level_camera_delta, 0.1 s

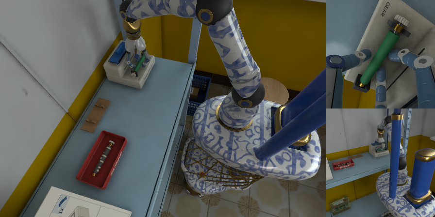R -134 638 643, -1 100 -4, -94 0 34, 33, tips 0 -26 147, 20 13 146, -20 13 145. Base. Camera 715, -2 85 52, 100 2 0

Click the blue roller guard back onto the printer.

R500500500500500500505t500499500i502501501m497501501 B500500500
